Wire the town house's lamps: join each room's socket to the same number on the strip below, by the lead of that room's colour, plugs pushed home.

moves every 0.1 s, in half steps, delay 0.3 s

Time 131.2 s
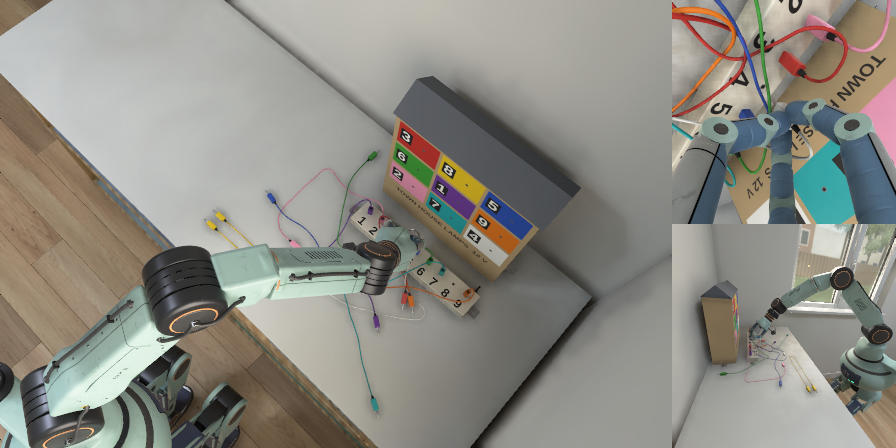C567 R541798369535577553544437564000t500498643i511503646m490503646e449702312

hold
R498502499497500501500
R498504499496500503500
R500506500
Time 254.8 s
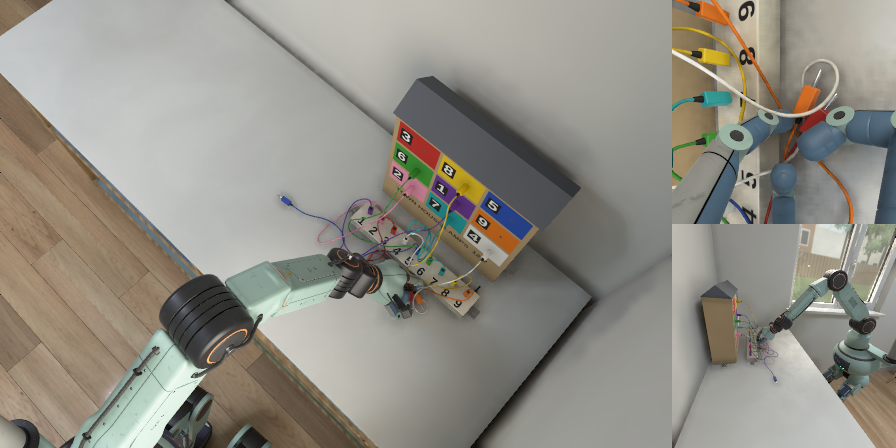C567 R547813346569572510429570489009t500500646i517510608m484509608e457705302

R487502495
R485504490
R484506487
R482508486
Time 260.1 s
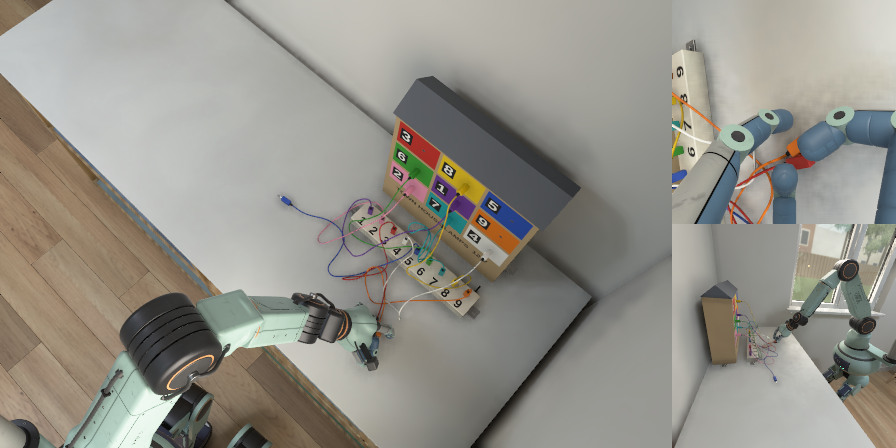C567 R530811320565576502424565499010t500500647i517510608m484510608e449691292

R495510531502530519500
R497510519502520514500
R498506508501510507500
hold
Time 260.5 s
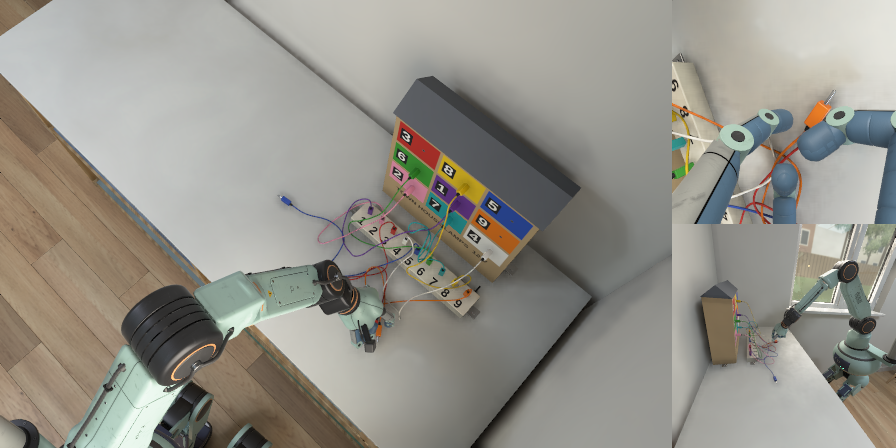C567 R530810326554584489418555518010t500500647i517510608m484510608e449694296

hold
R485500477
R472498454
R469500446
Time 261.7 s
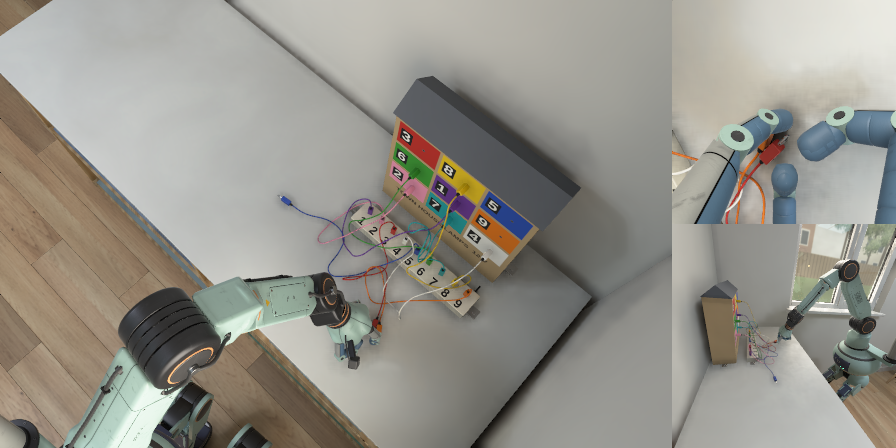C567 R522814318547587485417550527010t500499647i517510608m484510608e448692294

R506502519t500502499
R504502511
hold
hold
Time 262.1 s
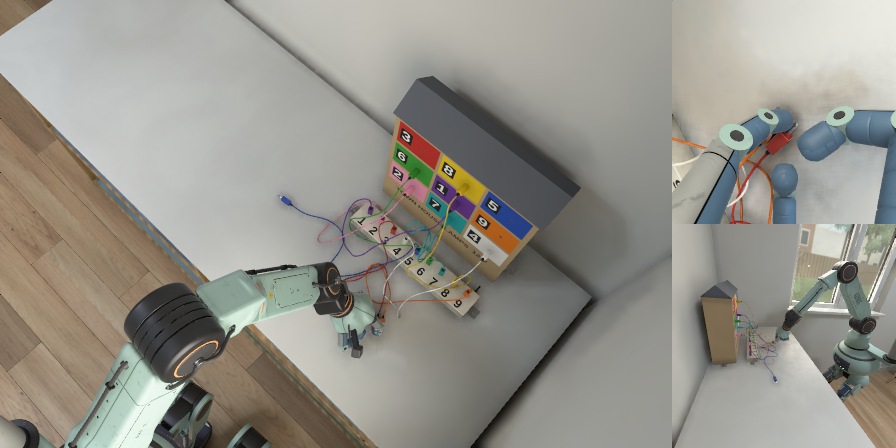C567 R524814323547587485417550526010t500500647i517510608m484510608e449694296

hold
R507504495
R517504488
R523504489t500499501
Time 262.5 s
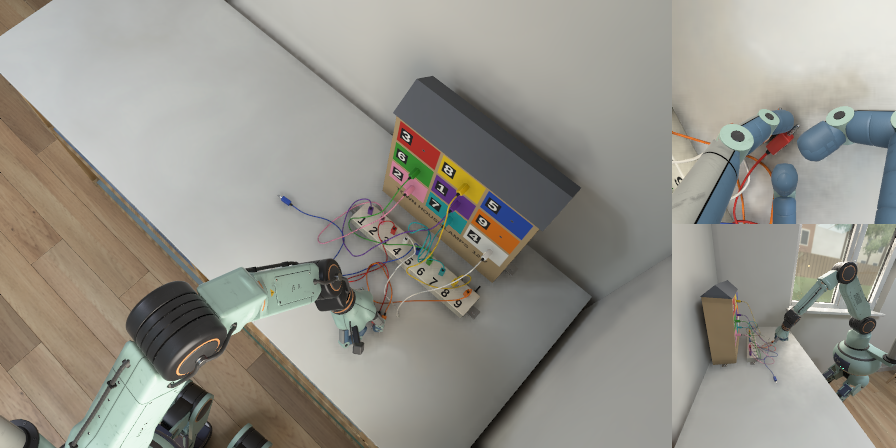C567 R524814324547587485417550527010t500500646i517510608m484510608e450695297

R526504493t500497502
R521504497
R513500500t500495503
R504490502
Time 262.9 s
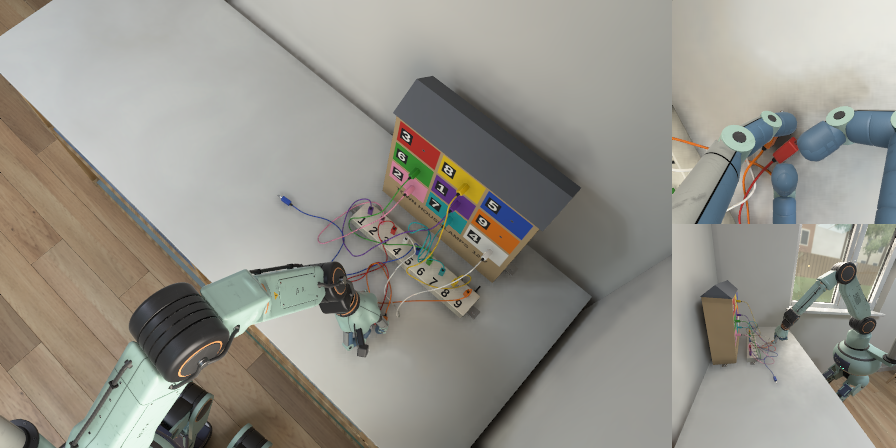C567 R527814323547587485417550527012t500503645i517510608m484510608e451695296

R495478506
R485480526t500500499
R479488550t500501499
R482500562
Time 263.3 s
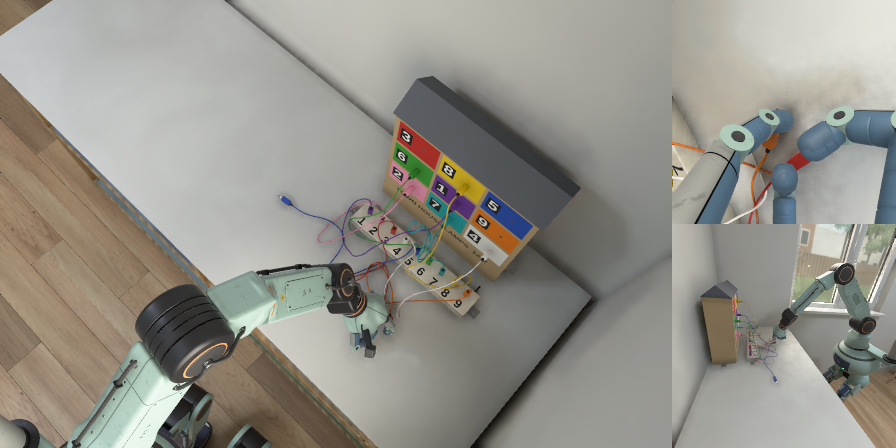C567 R530813323547587485417550527010t500499647i517510608m484510608e452696296

R487508561
R494508538
hold
hold
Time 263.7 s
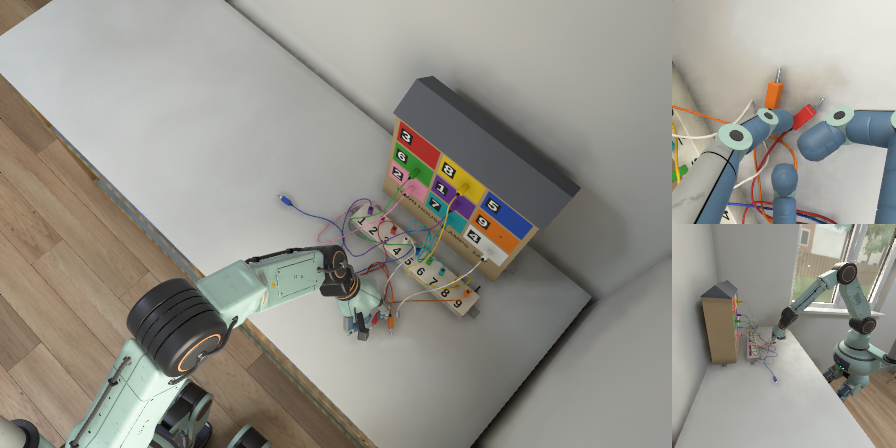C567 R526811332547587485417550526010t500500647i517510608m484510608e450696299

R500498500
hold
hold
R497510496
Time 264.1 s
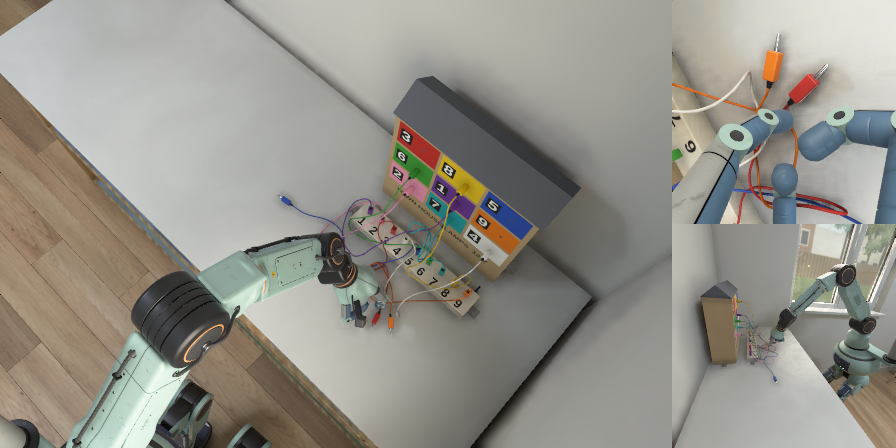C567 R526812336547587485417550526010t500500647i517510608m484510608e450698301

R495518493
R493516487
R489508481
R486502475
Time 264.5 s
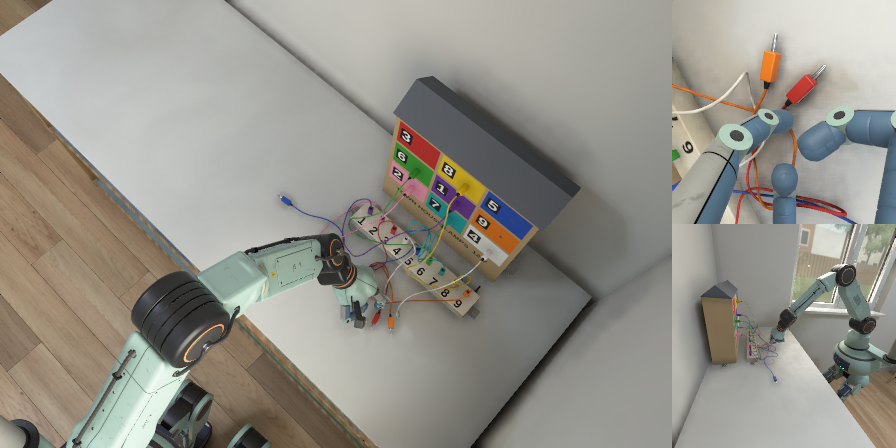C567 R525813336547587485417550527010t500500647i517510608m484510608e450698301

R481504468
R479504462
R478504460t500501500
R478504460
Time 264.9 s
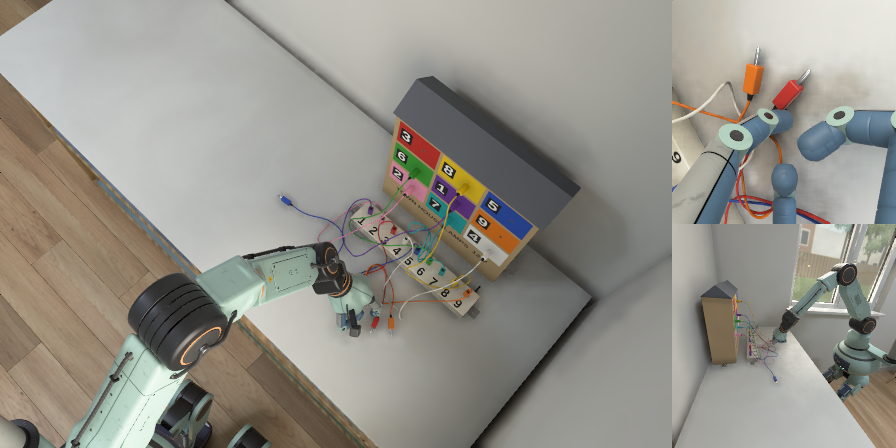C567 R523814332548587485417550526010t500499647i517510608m484510608e449697300

R481504466
R488504480t500502499
R495504493t500503499
hold
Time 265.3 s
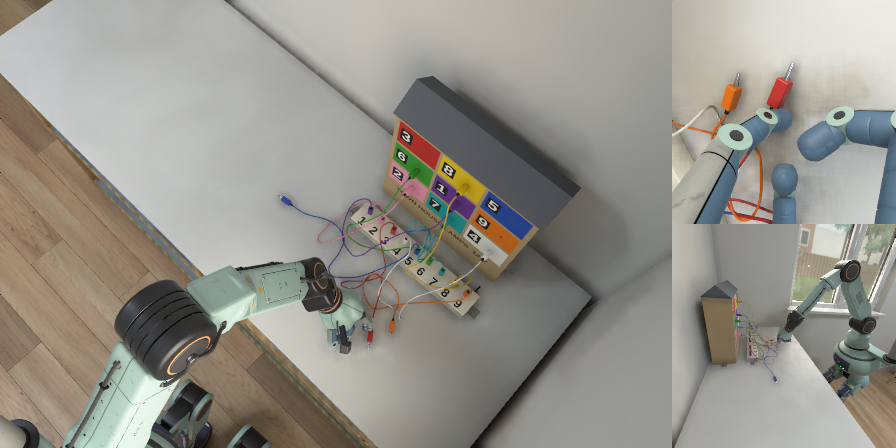C567 R518814324548587485417550526010t500499647i517510608m484510608e447693296

hold
hold
Rt500504498
R502498501
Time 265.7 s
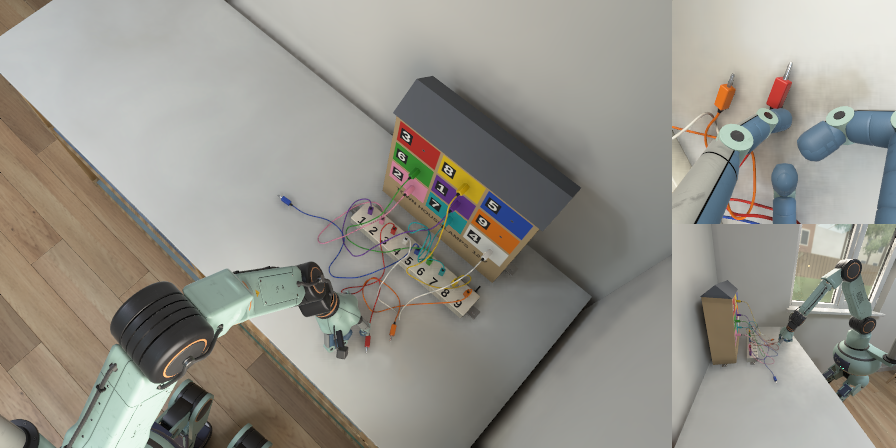C567 R517814322548587485418550527010t500499648i517510608m484510608e446691295

R504486505
R518476514t500501499
R542478524t500499500
R562490529t500498501
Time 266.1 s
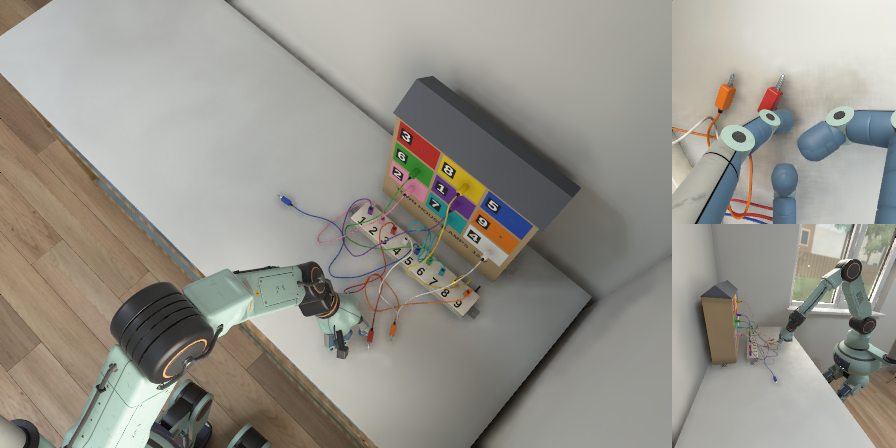C567 R517814322547587485417550526011t500502646i517510608m484510608e446691295

R567504532
R555514524
R528520512
R507520499
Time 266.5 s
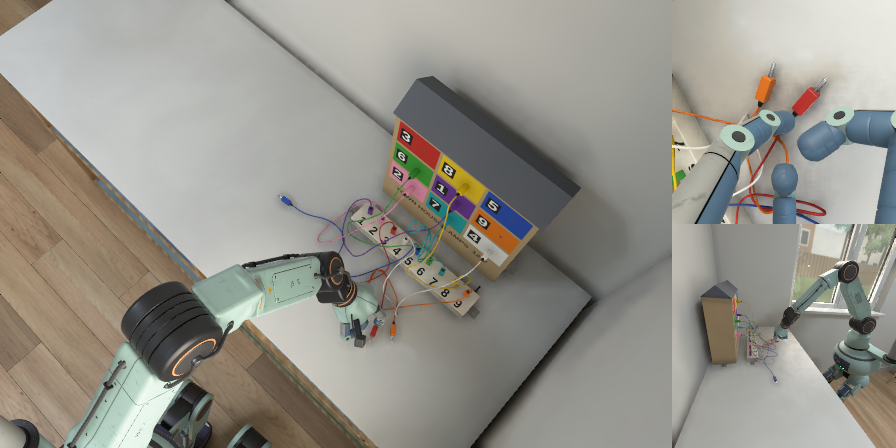C567 R527810327547587485417549527010t500501646i517510608m484510608e448694296

R496512489
R495506479
R491504469
R490504463
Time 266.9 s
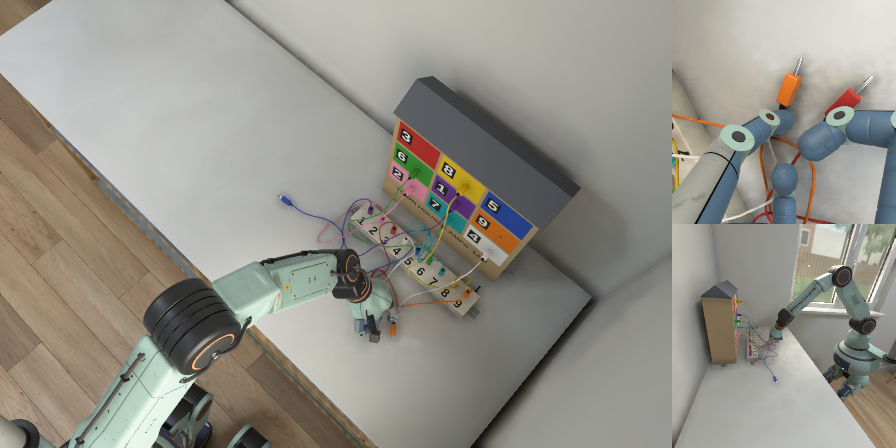C567 R532814329547587485417550527010t500500647i517510608m484510608e454699299

R489504461
R490504463
R492504471
R494504481
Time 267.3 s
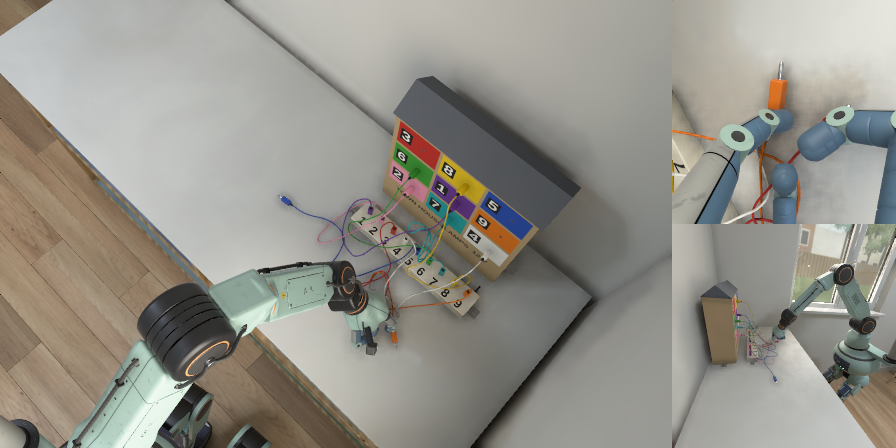C567 R530814323548587485417550526010t500500647i517510608m484510608e453697297

hold
Rt500500499
hold
hold
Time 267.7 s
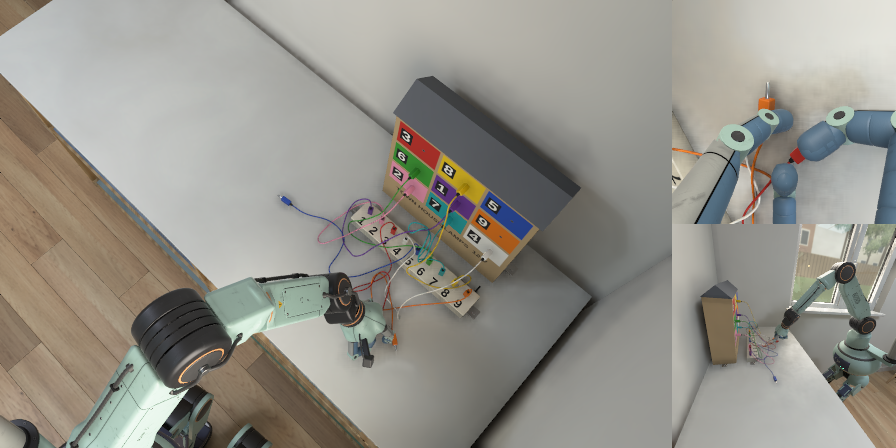C567 R529814318548587485417550526010t500500647i517510608m484510608e452694294

R500478500500506500500
R499454502498516499500t500501500
R497452505498534499500
R498466508496552498500
R499478511496562498500
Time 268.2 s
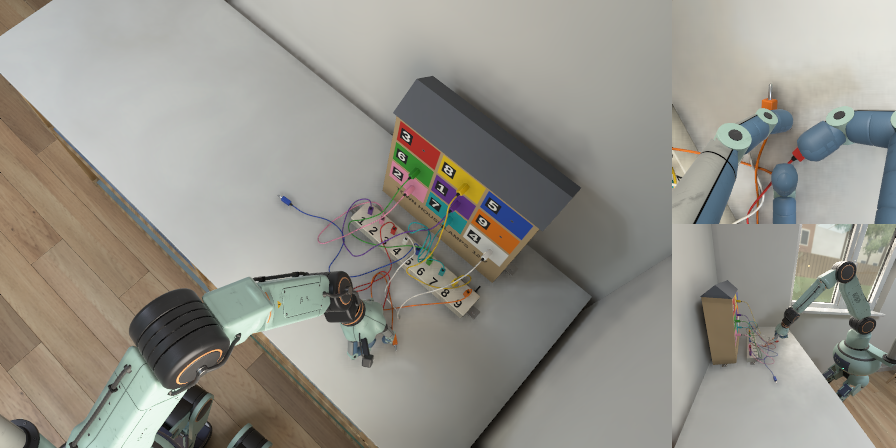C567 R529811318547587483419550529010t500499646i517510608m484510608e451694294

R498482513496562498500
R499482511495562497500
R499484511495562497500
R498486513496562500500
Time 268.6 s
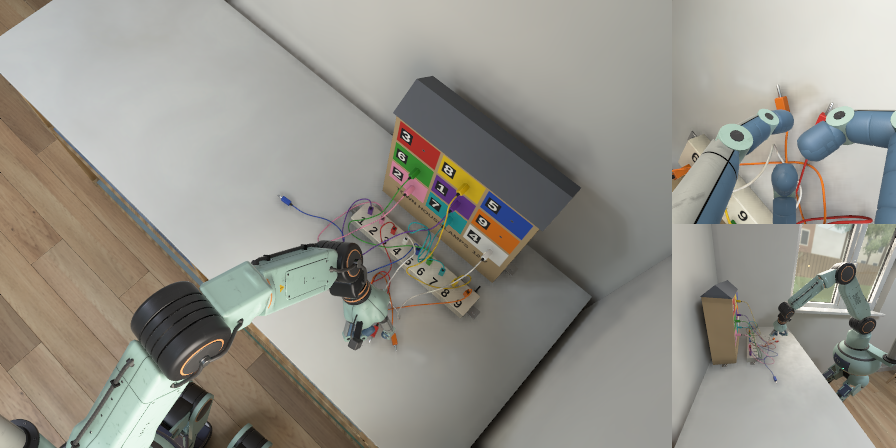C567 R528804319538585464436552557010t500500646i517510608m484510608e451695297

R498486513496560500500
R498486513496560498500
R497486514495562497500
R497484514495560497500
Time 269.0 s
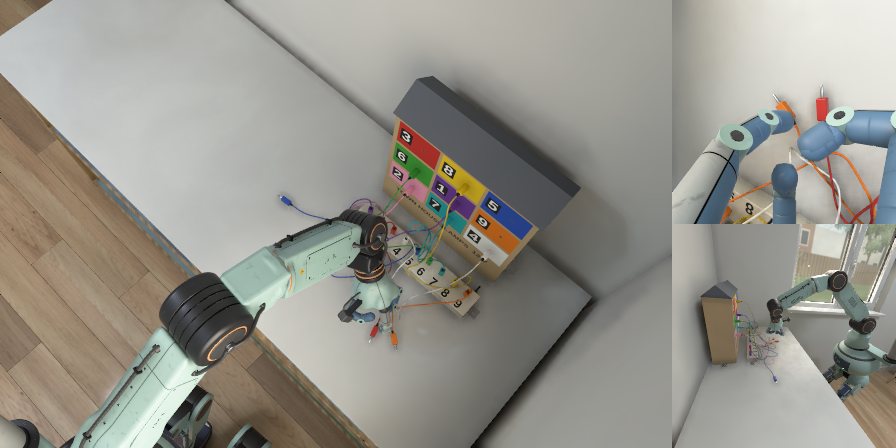C567 R527800321518584448469555578010t500500646i517510608m484510608e457705303

R495482518496558498500
R491476522498540499500
R486474527498520499500
R490482520
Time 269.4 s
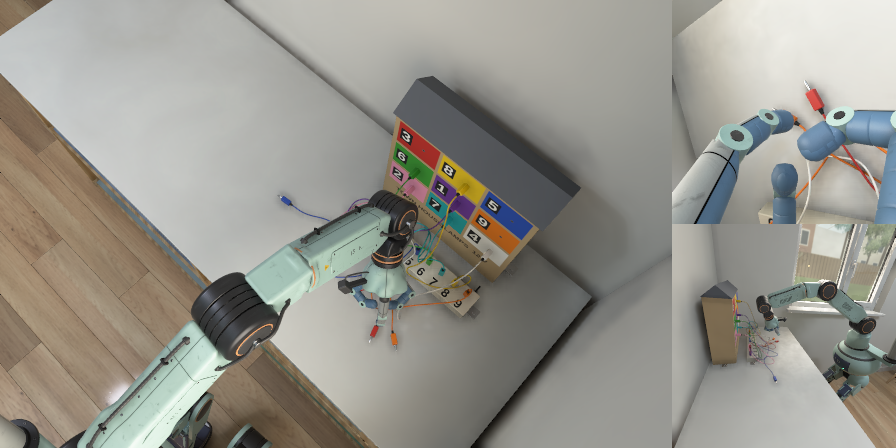C567 R526796325493581442509558581010t500500646i517510608m484510608e465718307

R497494505500502500500
R501500498
hold
Rt500499501
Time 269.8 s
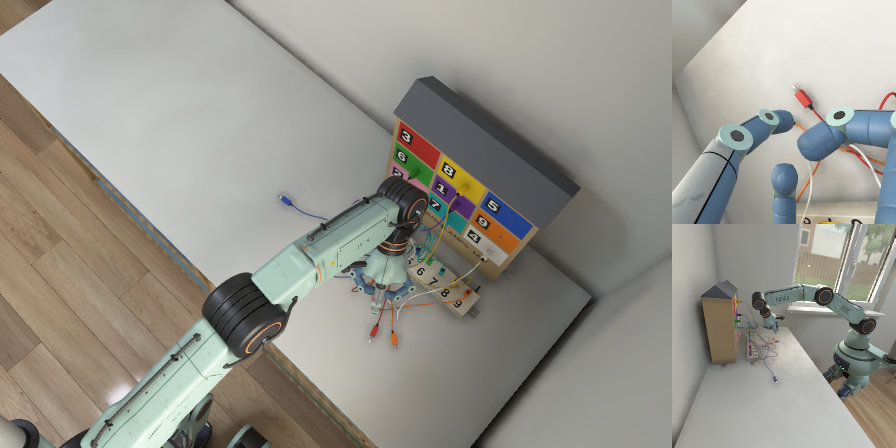C567 R524792329486581443521559578010t500500646i517510608m484510608e468725309

Rt500488505i503501511m497501511
Rt500467509i517510531m482510531
Rt500437505i540523538m460523538
Rt500432496i549528527m451528527
Ri536521510m464521510
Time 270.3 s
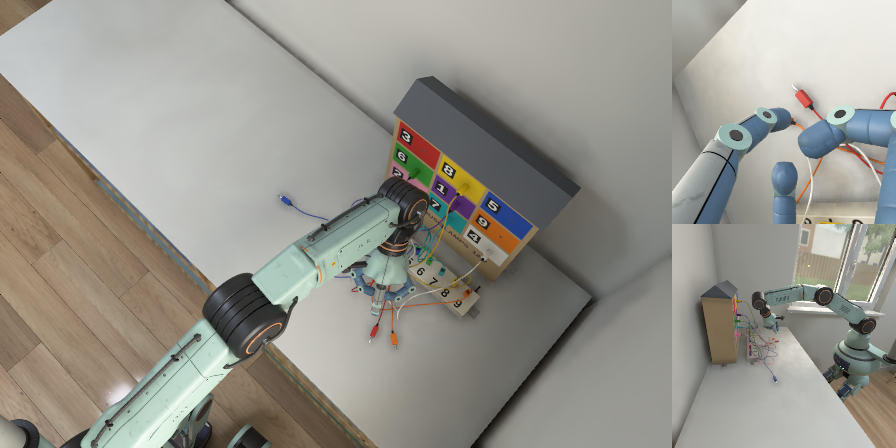C567 R524792329485581443521559578015t500494649i518510614m482510614e468725309

hold
Rt500490496i508505498m492505498
Ri505503499m495503499
Rt500501499i499499499m501499499
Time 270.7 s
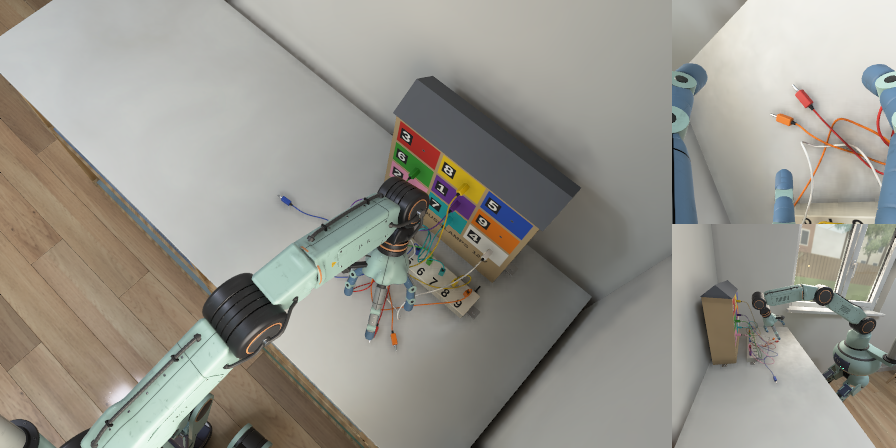C567 R524792329485581443521559578135t500424649i565538648m435538648e468725309

Rt500508502i490494503m510494503
Rt500516505i489493504m511493504
Rt500516505i489493503m511493503
Rt500517504i489493503m511493503
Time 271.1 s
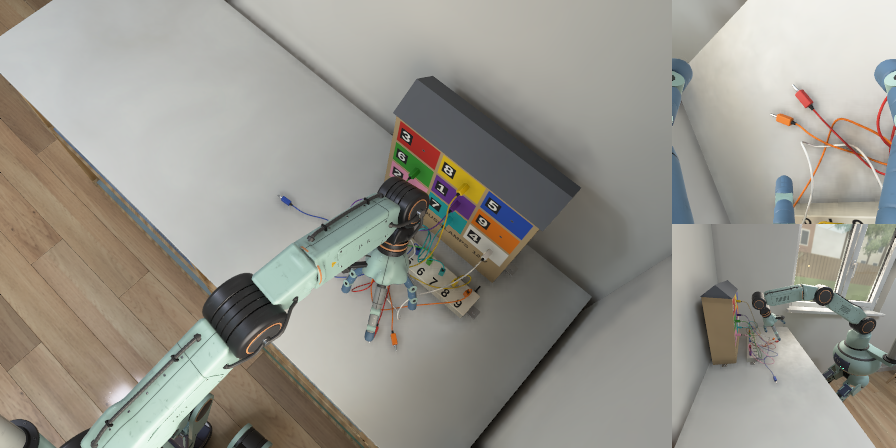C567 R524792329485581443521559578142t500420647i568539647m432539647e468725309

Rt500517503i488494502m512493502
Rt500517502i488494501m512494501
Rt500517501i488494501m512494501
Rt500517500i489493500m512494500
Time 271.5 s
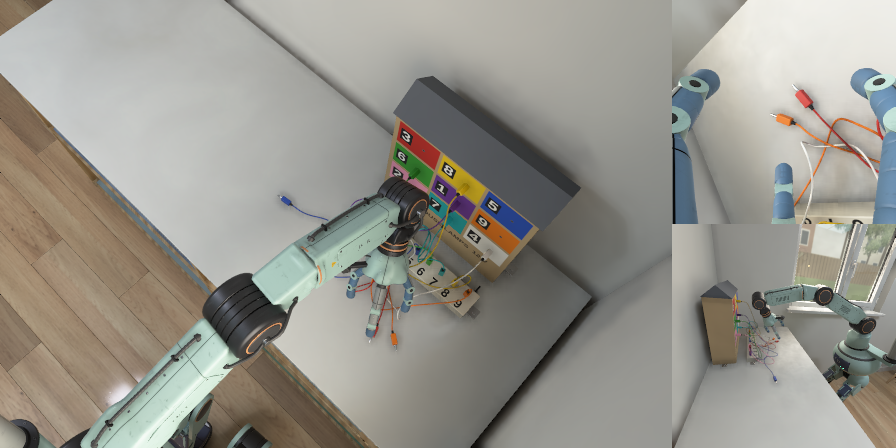C567 R524792329485581443521559578109t500439652i555531651m445531651e468725309

Rt500515499i489493500m511493500
Rt500512498i489493499m511493499
Rt500509498i489494499m511493499
Rt500507497i489494498m511494498
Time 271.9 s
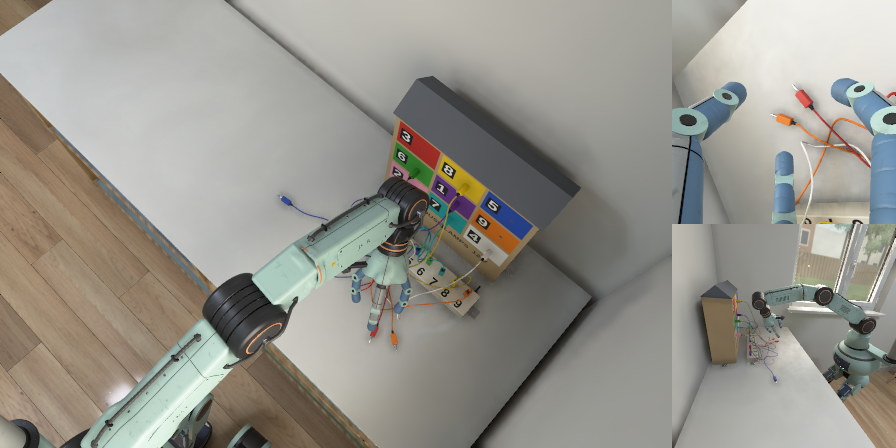C567 R524792329485581443521559578074t500460654i541524652m459524652e468725309

R502504501t500510495i484491496m515491496
R514534512500508500500m512493496
R529564522500514500500
R525554517499510502500t500502499
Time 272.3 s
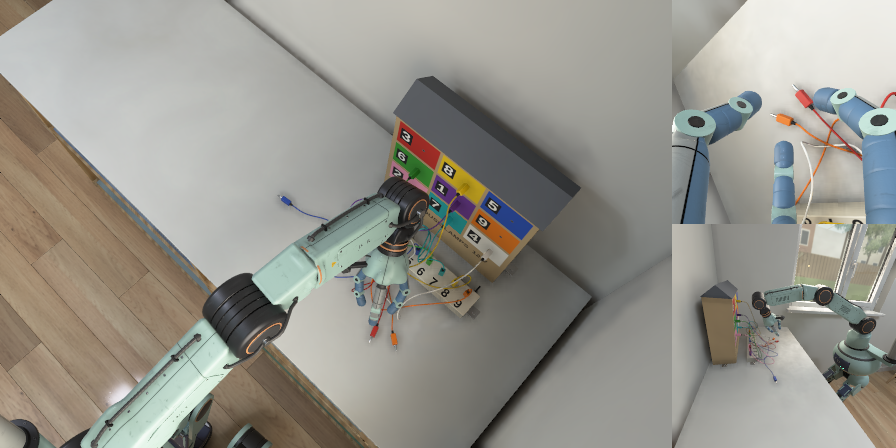C567 R524792329485581443521559578046t500472651i529517650m472516650e468725309

hold
R498500499
R498500499
hold
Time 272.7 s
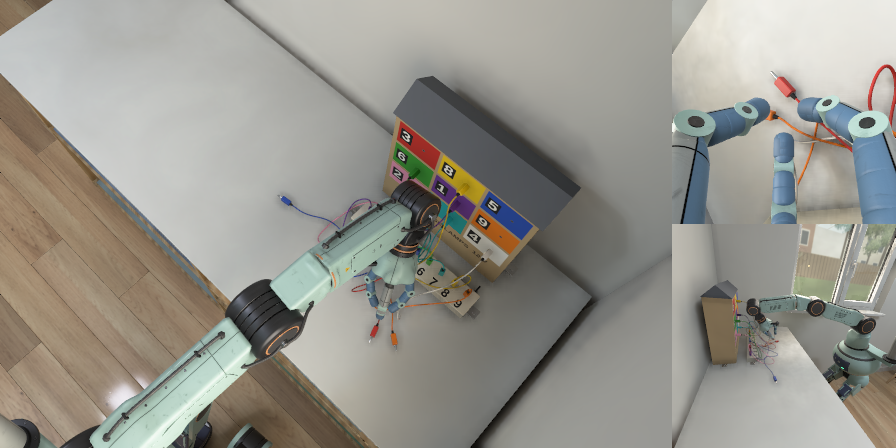C567 R528802332481581444526559577026t500479647i518510647m482511647e473741311

hold
R498528486
R498554472
R496552473
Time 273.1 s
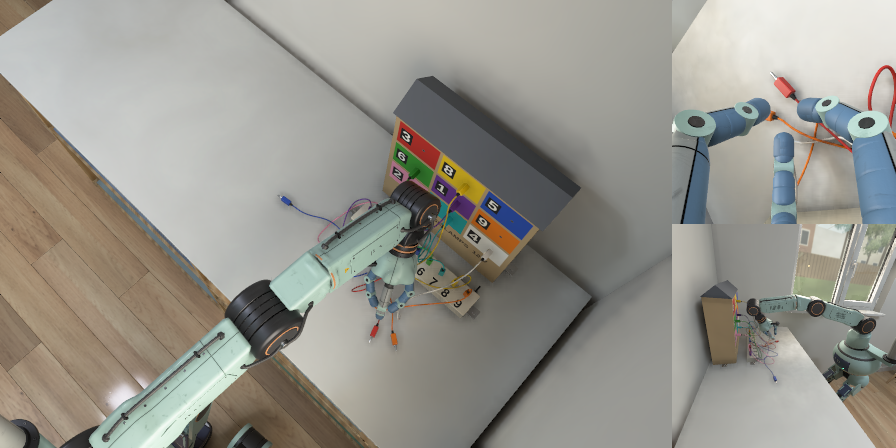C567 R528802332481581444526559577026t500479647i518510647m482510647e473742312

R494536481
R492518485
R491510482
R493506483
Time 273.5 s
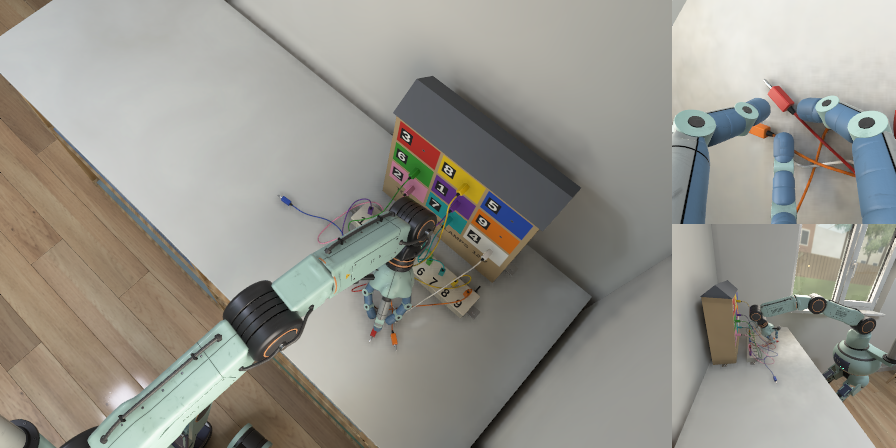C567 R527811327481581444525559577026t500479647i518510647m482510647e473738310

R494506486i501501500
hold
Ri502502501m499502501
Ri503503501
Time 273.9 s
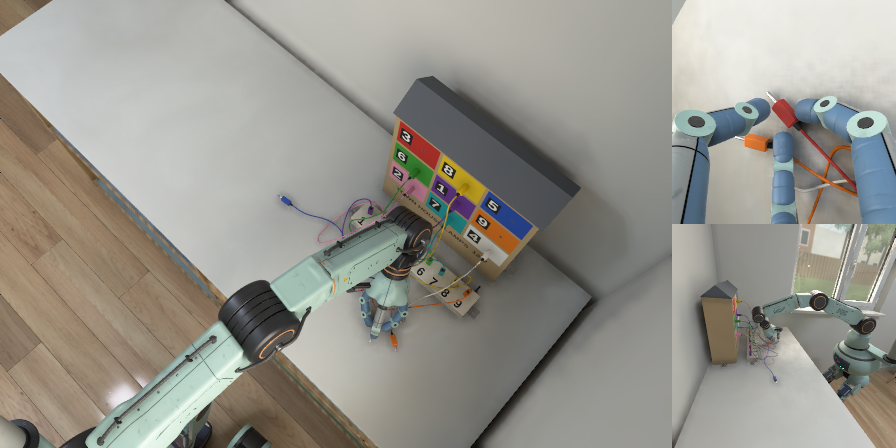C567 R525813324481581444526559577023t500479647i516509646m483509646e472733309

Rm498503501
R498506499t500506500i498500501m503500501
R498510499m503499501
R500514500t500506500i498499501
R500512500t500506500i497500501m504500501
Rt500506499m504501501
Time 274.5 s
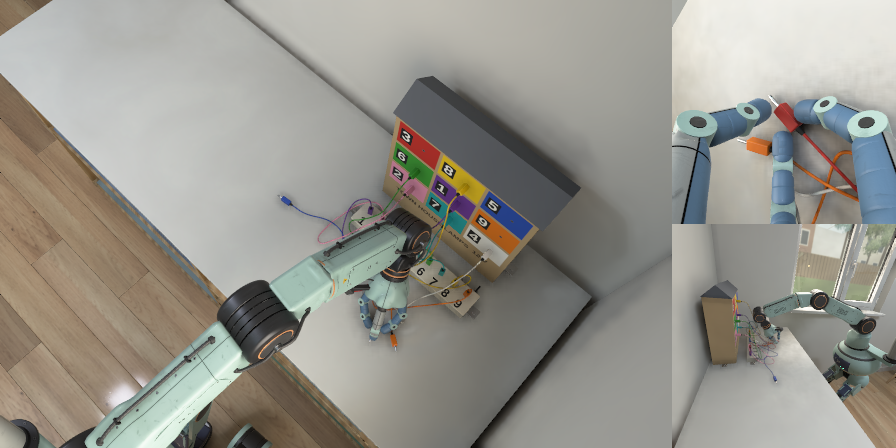C567 R525813323481581444526559577020t500482647i515508645m484508646e472732308

Rt500501500i497502502
Rt500505498i497502500m504502499
R500498500t500508497i493499498m508499497
R502484505t500509496i492499497m509499496
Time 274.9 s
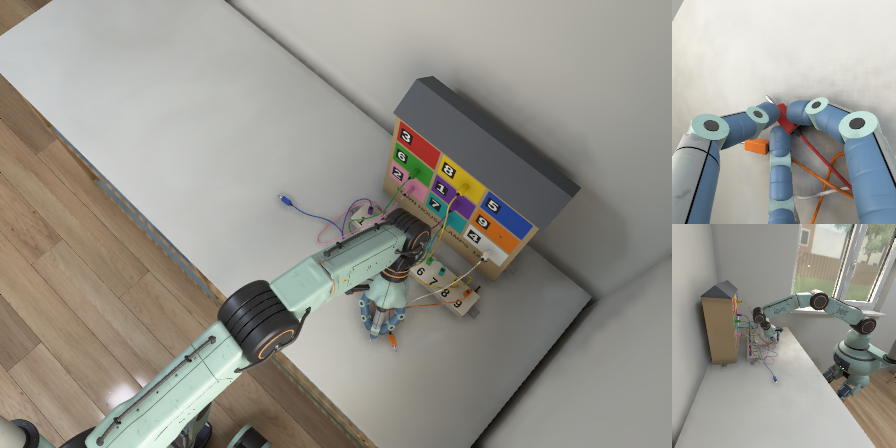C567 R525814324481581444526559577010t500487647i512504645m488503646e472732309

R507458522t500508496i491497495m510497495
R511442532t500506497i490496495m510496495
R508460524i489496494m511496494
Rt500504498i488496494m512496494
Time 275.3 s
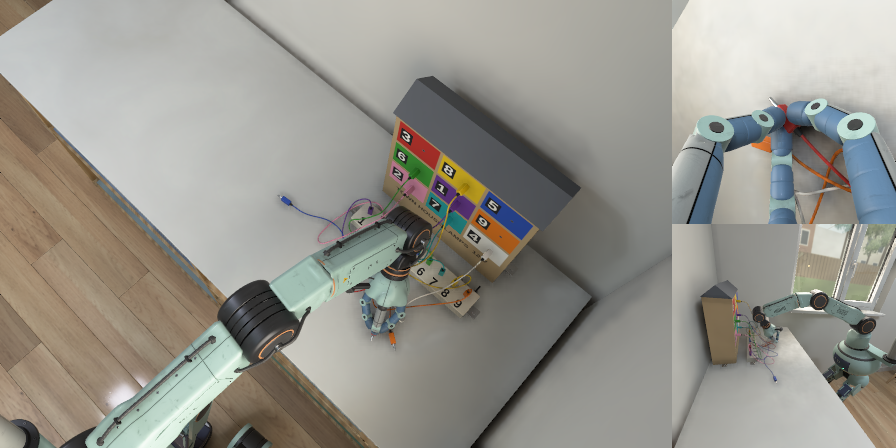C567 R525811325481581444526559577005t500493645i512505646m489504646e472732309

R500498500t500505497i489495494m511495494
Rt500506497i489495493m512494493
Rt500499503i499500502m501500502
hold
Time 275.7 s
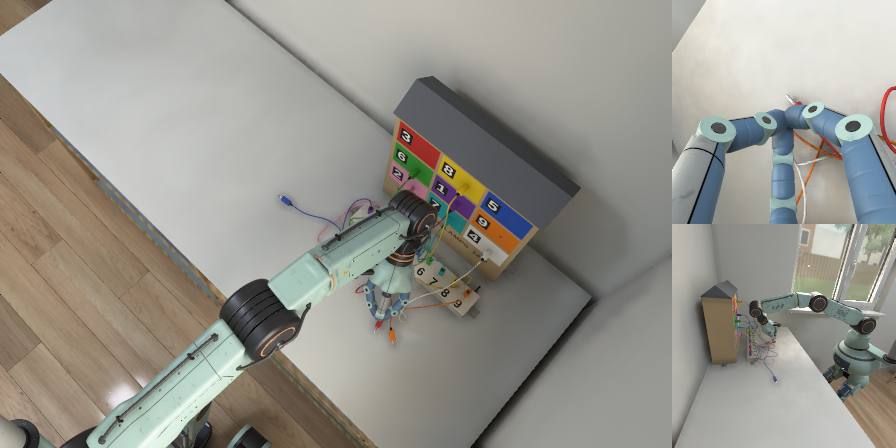C567 R527804329481581444526559577000t500496644i508504644m492504645e472735310

Rt500500503m502500502
R501500503t500496501i501501500m499502500
R510486516509502496500t500486500i507505499m493505499
R520472535520504492500
R517474529516504495500i506504500
R507490513
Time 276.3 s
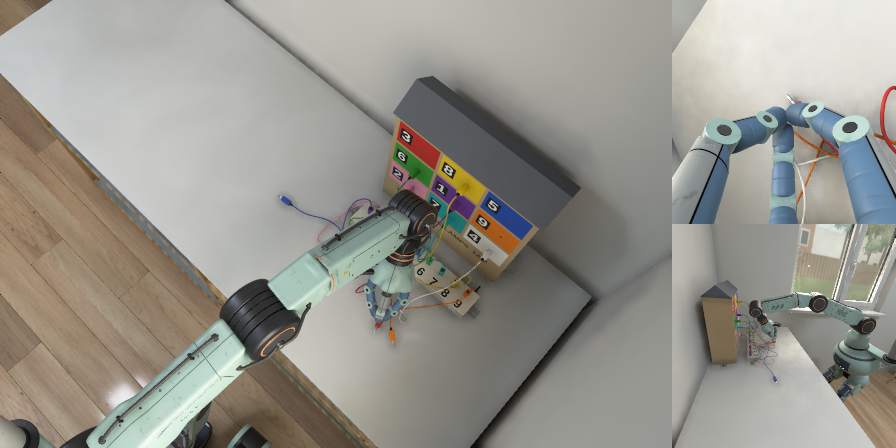C567 R527804329481581445526558577003t500493647i510505647m490505647e472735310

hold
hold
R495534479500502500500
R490566463500504500500
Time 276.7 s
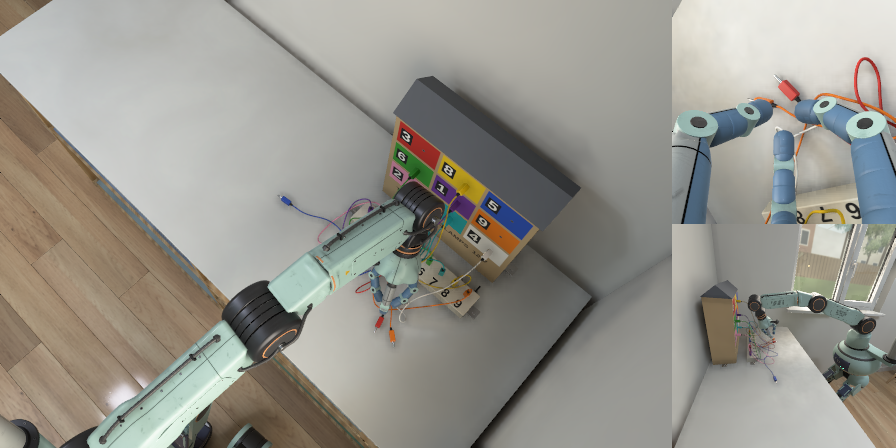C567 R530800334483587453529550581022t500481647i516509646m484509646e473736310

R489558468500504500500
R493540483
R496524494
R497518496
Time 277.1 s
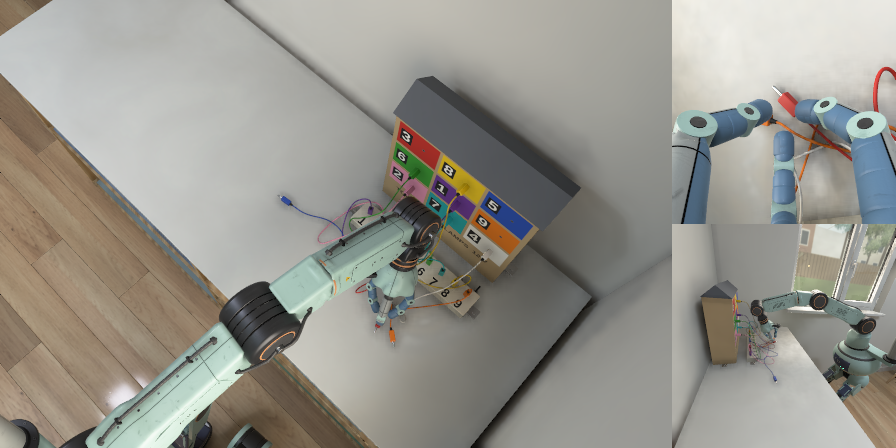C567 R528809329482586453531551581022t500481647i516510646m483509647e473733308

hold
hold
hold
R501512498t500505500i497500501m503500501
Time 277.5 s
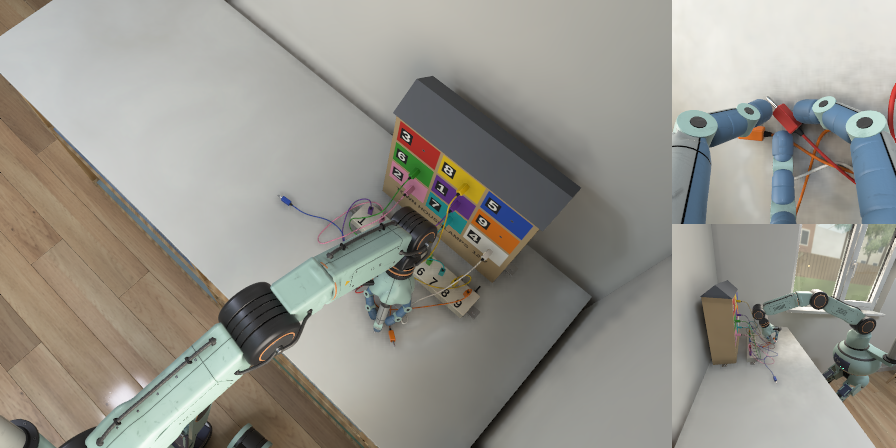C567 R528813328482587453531550581020t500481647i516508646m484508646e473731308

R502514496
R500514496t500505500
Rt500505500i497501501m503501501
Rt500505500i501504502m503501502
Rt500506499
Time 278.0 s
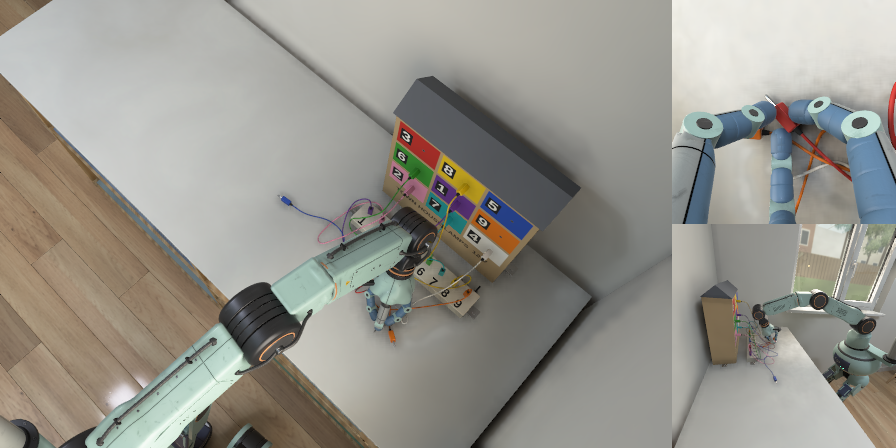C567 R528814328482587453532550581013t500485647i513505645m486505645e473732308

Rt500507499i502504501m499504501
R499512497t500507499
R499504497t500507499
R499496497t500506497i496499499m506499498
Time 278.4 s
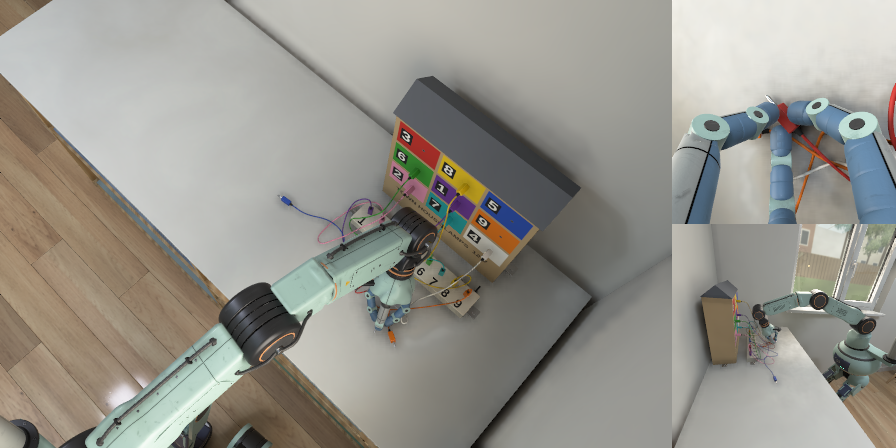C567 R528814328482587453532550581010t500487647i512505646m488504646e473732308

R499484497t500507496i493496497m509496497
R499470497
R497454496i492496497m508496497
R496448495t500503498i491497496m508496496
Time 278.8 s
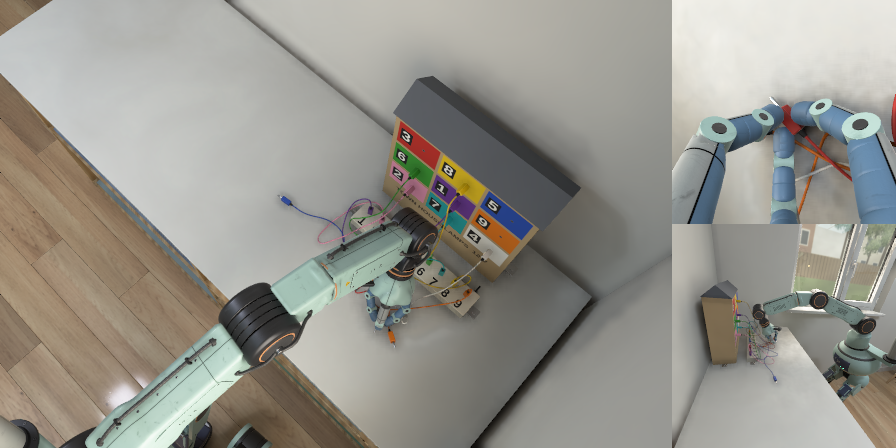C567 R528813327482586453531550580008t500492647i513507646m488507646e473731307

R497466496t500504498i490497496m509496495
R501488498t500505497i489496494m511495494
Ri488496494m512495493
Rt500505497i487495493m513494493
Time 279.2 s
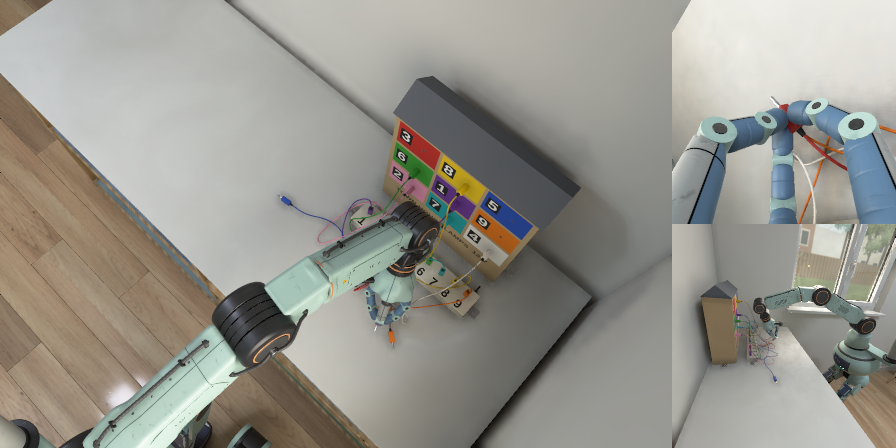C567 R527803327482587453531550581004t500495645i512505646m489505646e471726306

R499496502t500506497i486495493m514494492
R503468513497494501500t500507496i485494492m515494492
R502440526495484502500t500508496i484494491m516493491
R492426534486466502500t500508495i484493490m517493490
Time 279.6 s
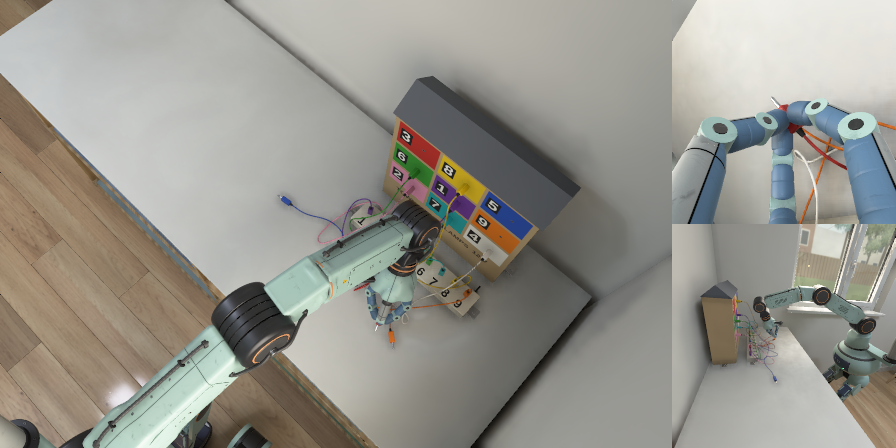C567 R527803326482586453531550581003t500496644i512504646m490504646e471725306

R479424537479448503500t500509495i483493490m518492489
R470430536476440503500t500509494i482492489m519491488
R468444533476440503500t500510494i481492488m520491487
R469448534473438504500t500510493i480491487m520490486
